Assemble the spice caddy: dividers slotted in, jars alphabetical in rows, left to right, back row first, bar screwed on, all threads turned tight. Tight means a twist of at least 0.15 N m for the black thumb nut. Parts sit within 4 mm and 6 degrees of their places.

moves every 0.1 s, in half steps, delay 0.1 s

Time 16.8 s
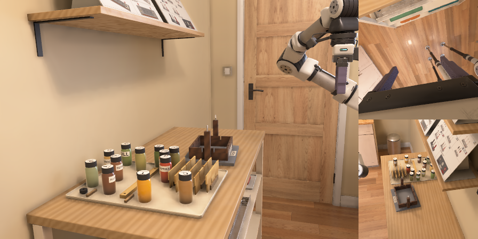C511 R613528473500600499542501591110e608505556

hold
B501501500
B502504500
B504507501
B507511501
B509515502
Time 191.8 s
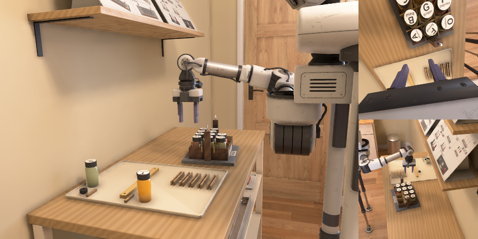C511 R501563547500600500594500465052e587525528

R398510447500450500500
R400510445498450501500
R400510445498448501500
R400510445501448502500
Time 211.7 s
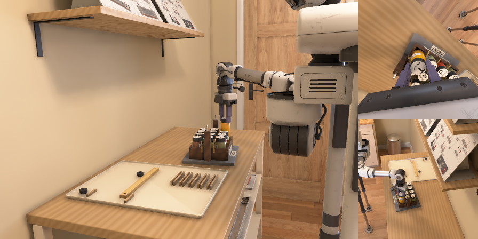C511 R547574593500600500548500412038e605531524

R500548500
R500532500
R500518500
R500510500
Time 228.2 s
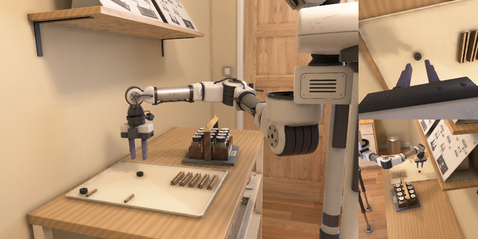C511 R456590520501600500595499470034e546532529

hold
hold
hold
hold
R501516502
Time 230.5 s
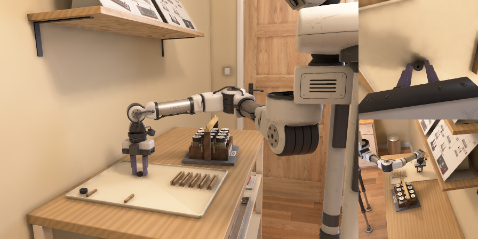C511 R457605520500600500595500470025e547540530

hold
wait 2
R500476500
R503452503
R512432511
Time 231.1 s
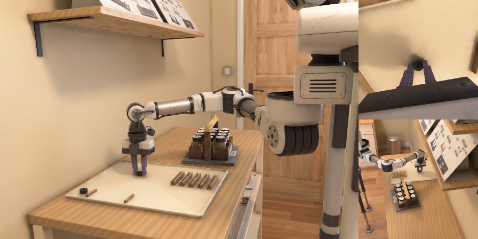C511 R457603520500600500595500470024e547539530

R523428525
R544440547
R562458565
R571468576500502500500
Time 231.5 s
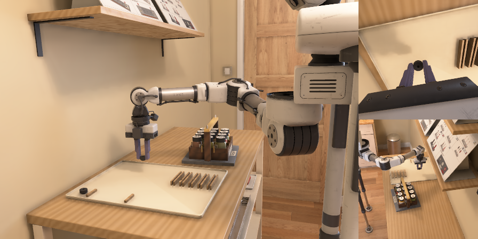C511 R462590525500600500595500470024e552532530

R572472578
R574472579
R574472579
R574472579
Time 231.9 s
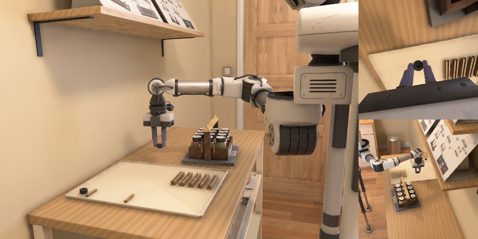C511 R477583542500600500595500469024e567530531

R572470578
R572470578
R572472578500502500500
R574472579
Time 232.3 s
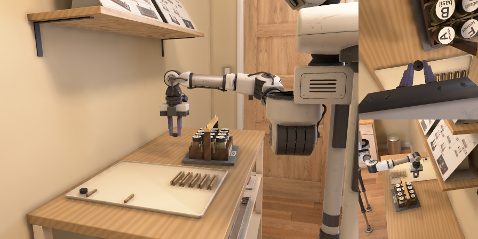C511 R492577559500600500595500469024e578528531

R574472579
R574472576
R572470578
R572470578
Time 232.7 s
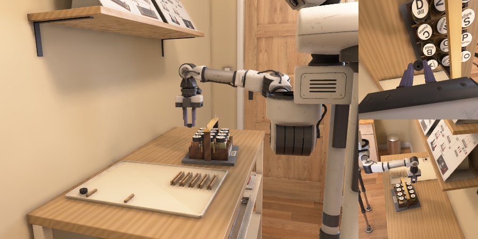C511 R508571575500600499595500468024e585527529

R571470579
R574472579
R574474579502502499500
R571478576
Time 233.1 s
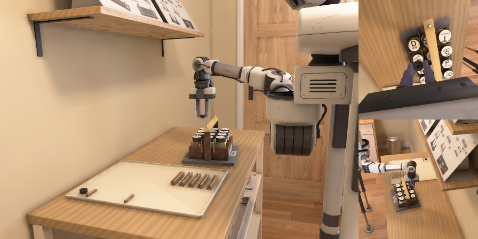C511 R524565592500600499595500468024e585526529

R566486573
R551498559
R535508539
R517508520
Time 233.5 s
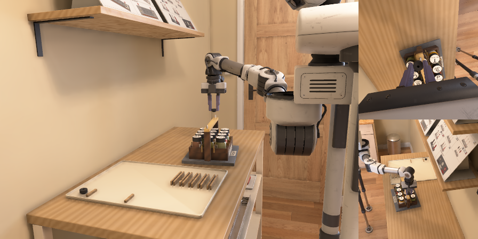C511 R537561607500600499594500467024e579525530

hold
hold
hold
R500500500
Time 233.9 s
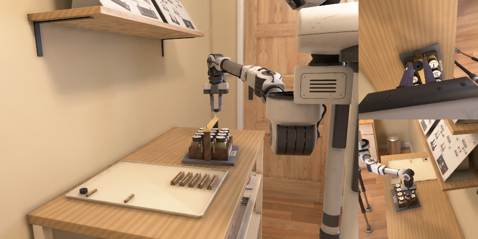C511 R540562609501600500595499467024e577526530

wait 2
R499500498
R498502494
R497502490
R497502487500500503500
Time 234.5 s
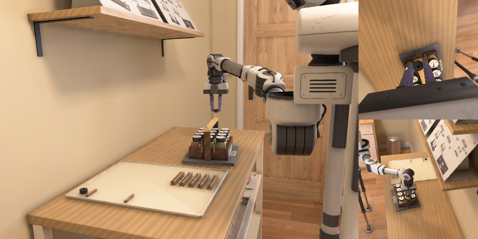C511 R539563608501600500595499467024e578526530

R497502487
R497502490500498500500
R498504491500492500500
R498506491500484500500
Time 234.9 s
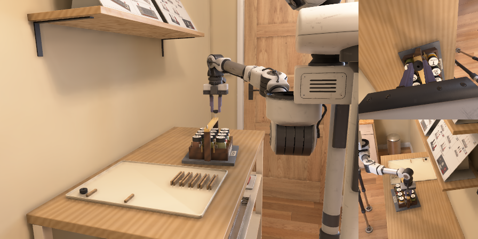C511 R538563606500600500595500468024e582526530

R498508494500474500500
R499508498500466500500
R500508500500462500500
R500506500500462500500
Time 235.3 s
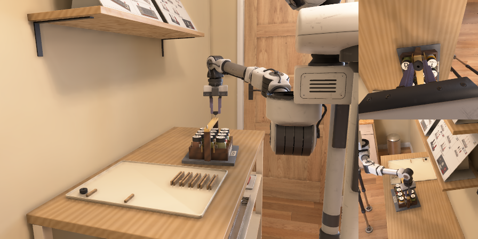C511 R538565605500600500599500488024e584527529

R500504500500462500500
R500504500500464500500
R500506500500466500500
R502508499500470500500
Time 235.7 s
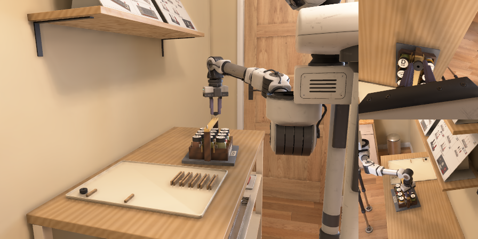C511 R538565605500600500599500516024e584527530

R503508500500472500500
R503508500500474500500
hold
R502504499499496498500
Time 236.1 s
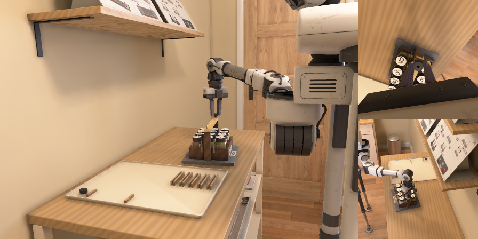C511 R538567605499600500594500535024e585529530

hold
hold
R502502499499546498500
R502502499499590498500
R502502499499610498500
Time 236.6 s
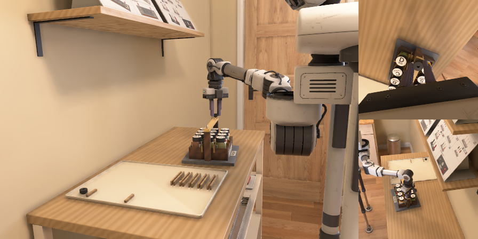C511 R538567605499600500597500525024e585529530

R503502500499614498500
R503500500499614498500
R502500499499614498500
R502500499499614498500
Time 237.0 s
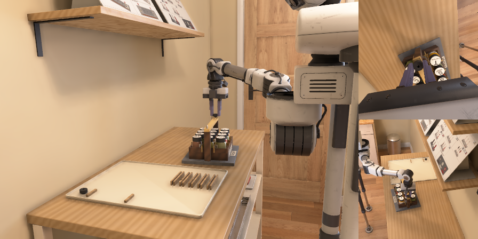C511 R538567605499600500585501448024e585528530

R502500499499614498500
R503500500499614498500
R504500499499614498500
R503500497499614498500
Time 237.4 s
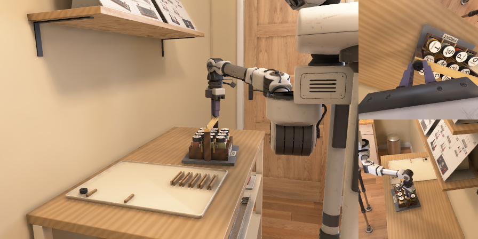C511 R538567605499600501520501402024e585527529

R503500497499614498500
R503500497497614500500
R503500497497612500500
R503500497499612498500
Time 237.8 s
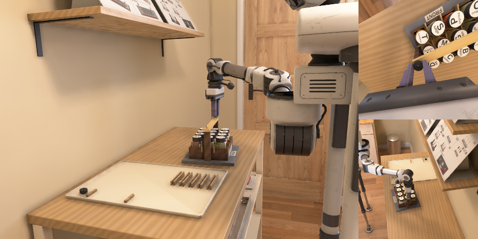C511 R538567605500600501442500418024e585525529

R503500497499614498500
R503500497497614500500
R503500497497614500500
R503500497499614498500
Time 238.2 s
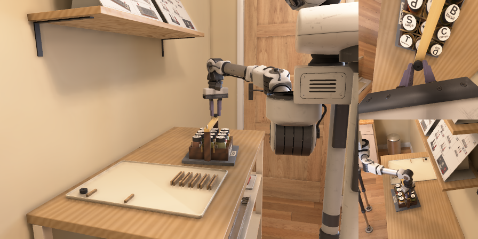C511 R538567605500600501401500485024e585524528

R503500497499614498500
R503500497497614500500
R503500497496614498500
R503500497497612497500
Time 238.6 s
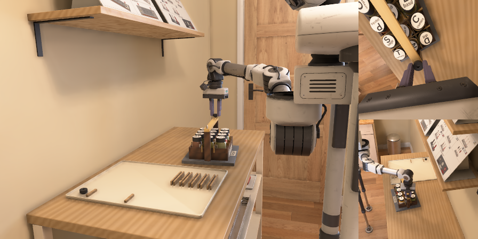C511 R538567605499600501422499562024e585522528

R502500499499612498500
R502500499499614498500
R502500499499614498500
R502500499497614500500
